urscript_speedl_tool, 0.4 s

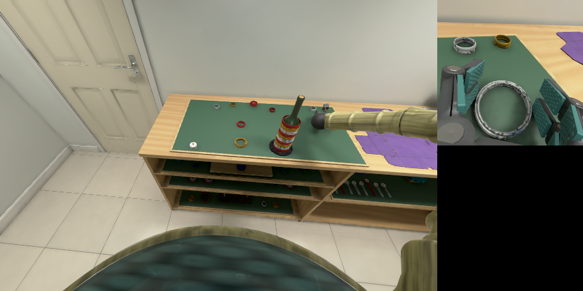R 640 647 804, 58 46 67, 75 1 -66, 78. Base. Camera 688, 0 74 67, 100 0 0

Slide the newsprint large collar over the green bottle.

speedl(in_tool([0.017, 0.001, -0.008, 0.00, 0.00, 0.00]), a=5)
rq_move(80)
set_base([0.000, 0.000, 0.000])
